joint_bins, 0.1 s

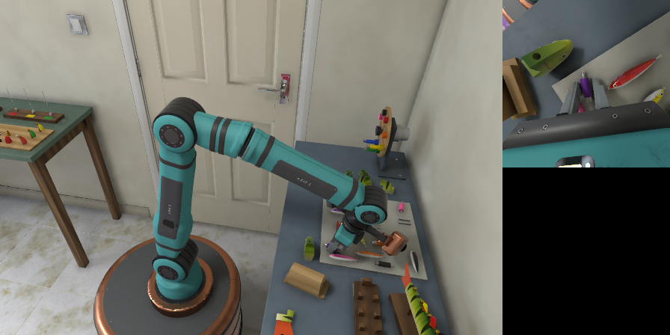R joints 1 5 108 6 86 15, 611 12 24, -31 10 -94, 30 95 0, 24. Base. Camera 518 -733 875, -18 77 -61, 97 22 0

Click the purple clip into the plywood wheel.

128 128 128 128 128 128 0 128 128 128
